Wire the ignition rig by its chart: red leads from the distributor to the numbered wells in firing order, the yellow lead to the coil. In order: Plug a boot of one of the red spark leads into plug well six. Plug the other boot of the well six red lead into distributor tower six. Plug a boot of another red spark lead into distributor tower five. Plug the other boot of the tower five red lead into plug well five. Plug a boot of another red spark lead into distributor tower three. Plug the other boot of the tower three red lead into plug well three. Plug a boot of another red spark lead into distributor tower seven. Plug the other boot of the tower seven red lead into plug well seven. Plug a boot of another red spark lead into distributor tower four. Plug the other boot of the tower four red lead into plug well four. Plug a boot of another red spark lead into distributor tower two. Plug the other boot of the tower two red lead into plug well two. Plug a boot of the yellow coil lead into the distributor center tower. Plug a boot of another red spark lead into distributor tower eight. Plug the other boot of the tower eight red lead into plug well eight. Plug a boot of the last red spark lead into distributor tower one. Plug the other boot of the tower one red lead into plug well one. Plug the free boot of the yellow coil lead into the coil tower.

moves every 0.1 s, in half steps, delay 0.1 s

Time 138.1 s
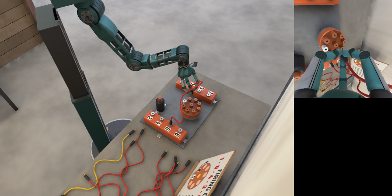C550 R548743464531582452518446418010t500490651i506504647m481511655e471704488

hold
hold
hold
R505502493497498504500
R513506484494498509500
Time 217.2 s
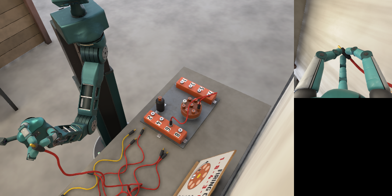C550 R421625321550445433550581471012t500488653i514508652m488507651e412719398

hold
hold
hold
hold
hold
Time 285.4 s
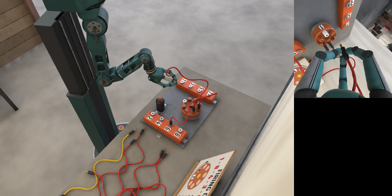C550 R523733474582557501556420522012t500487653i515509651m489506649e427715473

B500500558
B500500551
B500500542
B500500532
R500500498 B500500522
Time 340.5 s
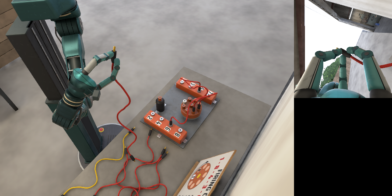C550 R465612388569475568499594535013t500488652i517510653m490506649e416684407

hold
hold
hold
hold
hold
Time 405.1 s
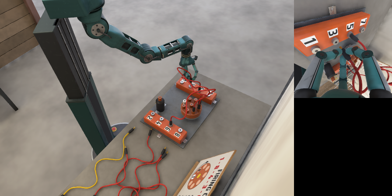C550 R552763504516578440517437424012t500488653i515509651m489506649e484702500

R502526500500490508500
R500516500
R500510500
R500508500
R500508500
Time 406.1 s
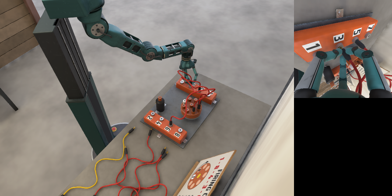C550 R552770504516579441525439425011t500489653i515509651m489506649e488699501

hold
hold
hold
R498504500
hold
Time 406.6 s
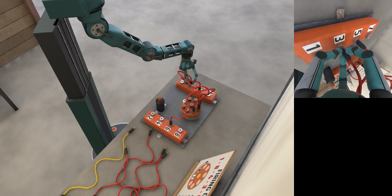C550 R552771504516579441525439425011t500489653i515509651m489506649e488699501

Rt500499500i490494495m508495495
Rt500499500i499500500m501500500
Ri501500500m499500500
Rt500499500i501501500m499501500
Rt500498500i501501500m499501500
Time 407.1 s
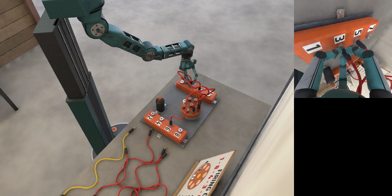C550 R552771504516579441525439425014t500488653i517510652m487507650e488699501

Rt500497500i502501500m498501500
Rt500497500i502501500m498501500
hold
Rt500496500i500500499m498501501
Rt500495500i499500501m498501502
R502496500i499499501m498501502
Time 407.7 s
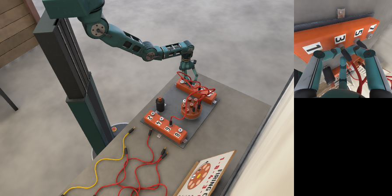C550 R552772504516579441525439425021t500483653i519511651m485509650e488699501

R502490500502502500500
R502484498502504498500m499500501
R502482498500504498500
R502484498500504498500
R502482500501504496500
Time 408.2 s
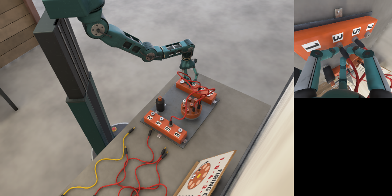C550 R552769504515580441523439424025t500479653i518510652m482510652e487699500

R500488500
R500494500
hold
hold
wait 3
Ri485492495m514492495
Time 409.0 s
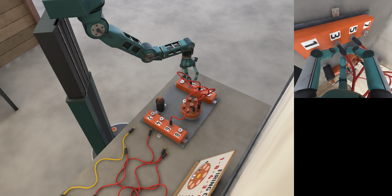C550 R552766504516579441521439423025t500479653i518510652m482510652e486700500

Ri481489489m519489489
Ri482489489m518489489
Ri482490488m518490488
Ri482490488m518490488
hold
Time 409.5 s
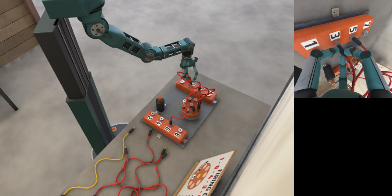C550 R552766504516579441521439423014t500479653i511506650m489506650e486700500

hold
hold
hold
hold
hold
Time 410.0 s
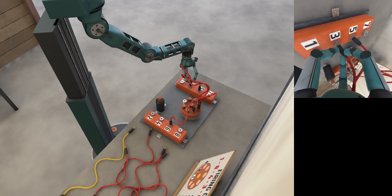C550 R552766504516579441521439423014t500479653i510506650m489506650e486700500

hold
hold
hold
hold
hold
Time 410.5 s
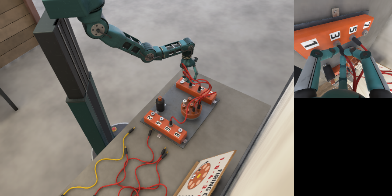C550 R552766504516579441521439423014t500479653i510506650m489506650e486700500

hold
hold
R500504500
R502510498
R501516496
R501524494
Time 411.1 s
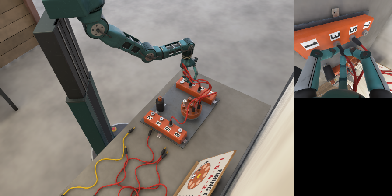C550 R553767504516579441521439423014t500479653i510506650m489506649e487700500

R499530494
R499532496
R499526496
R499524496
R498514498
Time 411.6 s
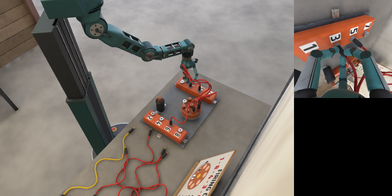C550 R553768504517579441520439424014t500479653i510506649m489507649e488698500

R498502502
R498498502
R498496502
R498496502
hold
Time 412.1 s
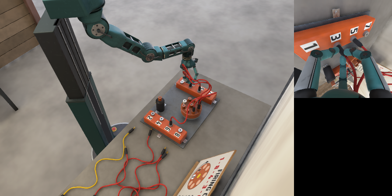C550 R553768504516579441521439423014t500479653i510506649m489506649e487700500

hold
hold
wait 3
R498496502
hold
hold
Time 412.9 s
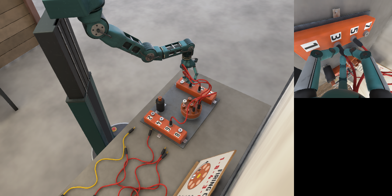C550 R552768504516579441521439423014t500479653i510506650m489506649e487700500

hold
Rt500497500i512507503m489506503
Ri514508504m487507504
Rt500498500i515509504m486508504
Ri506503502m494503502
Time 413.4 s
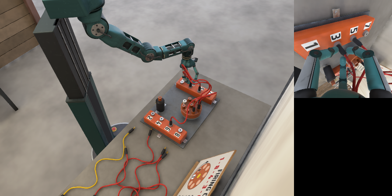C550 R552767504516579441521439423029t500477653i520511652m481511652e487700500

Ri499499500m501500500
Rm503498499
hold
hold
hold
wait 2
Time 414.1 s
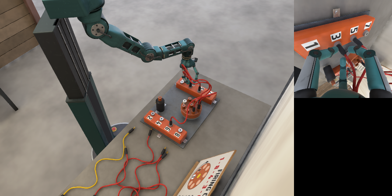C550 R552767504516579441521439423031t500477653i521512653m479512653e487700500

R500502498
hold
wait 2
R498486520
R494470544
R491458568
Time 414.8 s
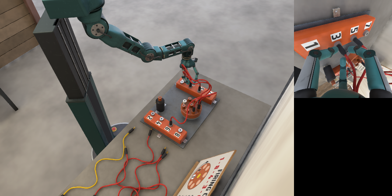C550 R552767505516579441521439423031t500477653i521512653m479512653e487700500

R487452581
R481446592
R471442592
R455446577
R447452557
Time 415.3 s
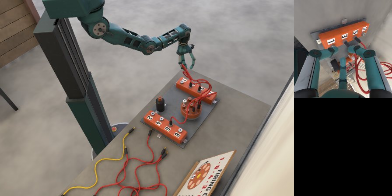C550 R548754526516579441521439423031t500477653i521512653m479512652e486695512

R448464537
R459474523
R478488510
R493496503
hold
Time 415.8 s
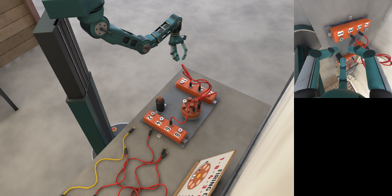C550 R536745536516579441521439423031t500477653i521512653m479512652e480698516

hold
hold
hold
B500500503
B500500511
B500500522
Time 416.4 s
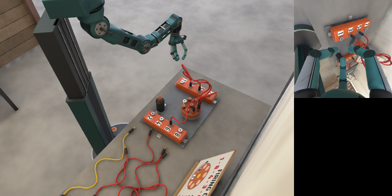C550 R536745536516579441521439423031t500477653i521512653m479512652e480698516

R500500502 B500500535
B500500546
R497500504 B500500556
B500500564
B500500571
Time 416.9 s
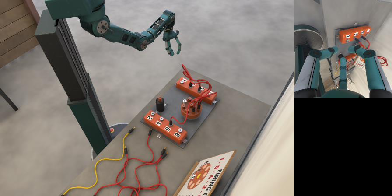C550 R527745553523579444531439427031t500477653i521512653m479512652e474698524

B500500576
R498500500 B500500579
B500500581
B500500580
R500500500 B500500578
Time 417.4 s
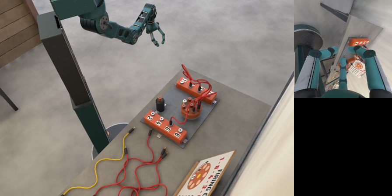C550 R502745581538579453550439438031t500477653i521512653m479512652e459698540

B500500574
B500500569
B500500561
B500500551
B500500541
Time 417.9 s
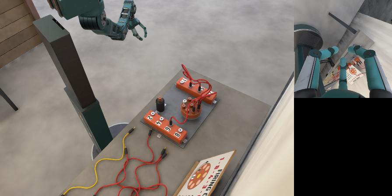C550 R472745601549579464564439453031t500477653i521512653m479512652e441698549

R502500498 B500500530
R504500499 B500500518
B498500506
B490500500
B477500498
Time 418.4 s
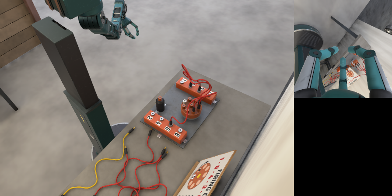C550 R460745606552579469568439460031t500477653i521512653m479512652e434698552

R497496495 B462500499
B450500499
B442500500
B438500500
B439500500
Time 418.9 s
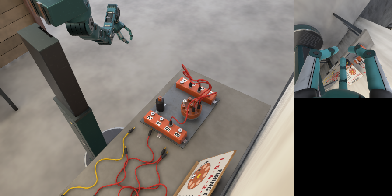C550 R446745591552579469568439459031t500477653i521512653m479512652e420698537

B443500499
B452500499
B463500499
B477500500
B491500499
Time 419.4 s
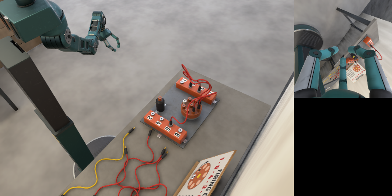C550 R426745572552579469568439459031t500477653i521512653m479512652e400698518

B499500492
B501500481
B501500467
R501498496 B501500455
B500500445
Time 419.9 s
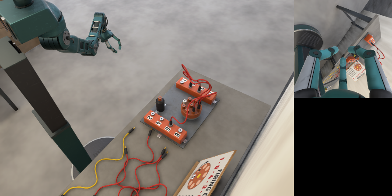C550 R432745569550579466566439456031t500477653i521512653m479512652e402698515

R501498496 B499500436
B500500429
R504502501 B500500424
B500500422
B500500421
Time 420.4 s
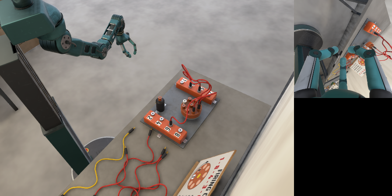C550 R460745551541579455554439442031t500477653i521512653m479512652e419698507

R498498498 B500500422
B500500424
B500500429
B500500437
B500500446
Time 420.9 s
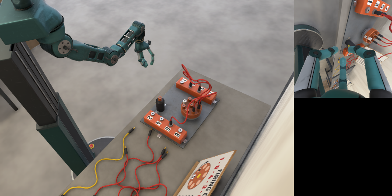C550 R487745524527579446536439429031t500477653i521512653m479512652e435698493

B500500456
R498500502 B500500467
B500500480
hold
R499500504
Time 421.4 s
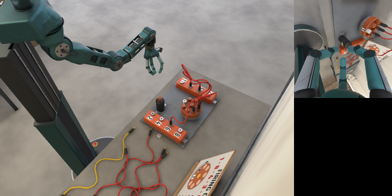C550 R497745507519580442525439424031t500477653i521512653m479512652e442698484

hold
hold
hold
hold
R500504476507504503500
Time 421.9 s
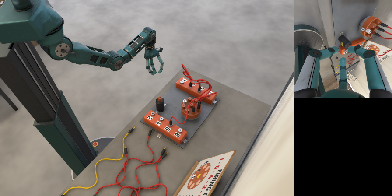C550 R497745507519579442525439425031t500477653i521512653m479512652e442698484

R501510451517508507500
R498514424526512511500
R495516406534516513500
R492516393539518511500
R487518386541518508500
